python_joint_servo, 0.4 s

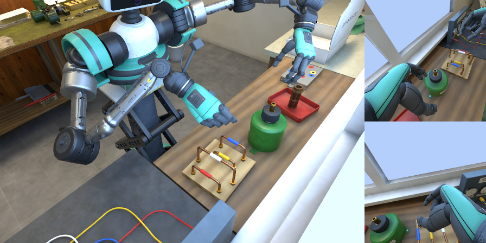R joints 64 40 -40 125 41 -85 99, 532 -59 1096, 29 64 -71, 91 -41 0, 17, tips 15 24 124, 15 70 125, 6 44 74, -10 40 66, -21 39 59. L joints 117 60 -97 84 125 -72 -3, 539 224 1098, -30 -30 -91, -82 56 8, 72, tips 15 -3 124, 24 -91 126, 6 -90 125, -10 -40 66, -22 -39 59. Torso joints 237. Base. Camera 796 -479 1544, -53 49 -69, 71 70 -6
right.servo_j([1.110, 0.705, -0.703, 2.176, 0.710, -1.475, 1.724])
right.gripper.move(0.017)
right.move_thumb(0.015, 0.024, 0.124)
right.move_index(0.015, 0.070, 0.125)
right.move_middle(0.006, 0.044, 0.074)
right.move_ring(-0.010, 0.040, 0.066)
right.move_little(-0.021, 0.039, 0.059)
left.servo_j([2.042, 1.040, -1.685, 1.457, 2.183, -1.250, -0.047])
left.gripper.move(0.072)
left.move_thumb(0.015, -0.003, 0.124)
left.move_index(0.024, -0.091, 0.126)
left.move_middle(0.006, -0.090, 0.125)
left.move_ring(-0.010, -0.040, 0.066)
left.move_little(-0.022, -0.039, 0.059)
torso.move(0.237)
base.move(0.000, 0.000, 0.000)

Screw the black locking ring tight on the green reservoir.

right.move_index(0.015, 0.069, 0.125)
right.move_middle(0.006, 0.043, 0.074)
right.move_ring(-0.010, 0.040, 0.065)
left.servo_j([2.097, 1.341, -1.708, 1.812, 1.911, -0.989, 0.562])
left.move_index(0.024, -0.090, 0.126)
left.move_middle(0.006, -0.091, 0.125)
left.move_little(-0.021, -0.039, 0.058)
